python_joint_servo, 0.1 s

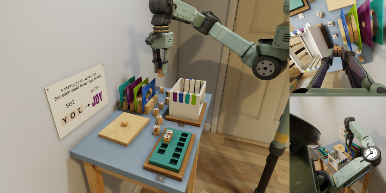R joints 7 117 -76 92 -62 102 2, 567 346 185, 0 0 -100, 100 -1 0, 19. Torso joints 554. Base. Camera 118 951 420, 60 -67 -44, -75 -66 -3
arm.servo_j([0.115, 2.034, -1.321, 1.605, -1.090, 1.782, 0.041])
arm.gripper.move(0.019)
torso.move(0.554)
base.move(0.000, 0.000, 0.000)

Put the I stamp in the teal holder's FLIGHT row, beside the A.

arm.servo_j([-0.012, 2.037, -1.326, 1.605, -1.082, 1.772, 0.428])
arm.gripper.move(0.015)
